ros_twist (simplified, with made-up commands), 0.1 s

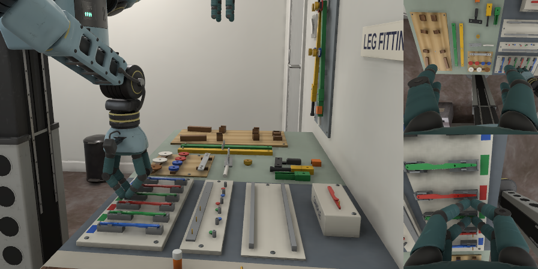R 265 -235 29, 0 1 -100, -100 3 0, 0, tips 19 -7 131, 19 7 131, -19 8 131, -19 -7 131. L 434 125 395, 0 0 -100, 0 -100 0, 112, tips 19 66 131, 19 -66 131, -19 -66 131, -19 66 131. Base. Camera 515 -957 316, -13 97 -23, 99 13 -1

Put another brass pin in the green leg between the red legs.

right_twist: {linear: {x: 0.000, y: 0.000, z: 0.000}, angular: {x: 0.00, y: 0.00, z: 0.00}}
right_gripper: {position: 0.000}
right_thumb: {thumb_x: 0.000, thumb_y: 0.000, thumb_z: 0.000}
right_index: {index_x: 0.000, index_y: 0.000, index_z: 0.000}
right_middle: {middle_x: 0.000, middle_y: 0.000, middle_z: 0.000}
right_ring: {ring_x: 0.000, ring_y: 0.000, ring_z: 0.000}
left_twist: {linear: {x: 0.000, y: 0.000, z: 0.000}, angular: {x: 0.00, y: 0.00, z: 0.00}}
left_gripper: {position: 0.112}
left_thumb: {thumb_x: 0.000, thumb_y: 0.000, thumb_z: 0.000}
left_index: {index_x: 0.000, index_y: 0.000, index_z: 0.000}
left_middle: {middle_x: 0.000, middle_y: 0.000, middle_z: 0.000}
left_ring: {ring_x: 0.000, ring_y: 0.000, ring_z: 0.000}
cmd_vel: {linear: {x: 0.000, y: 0.000}, angular: {z: 0.00}}
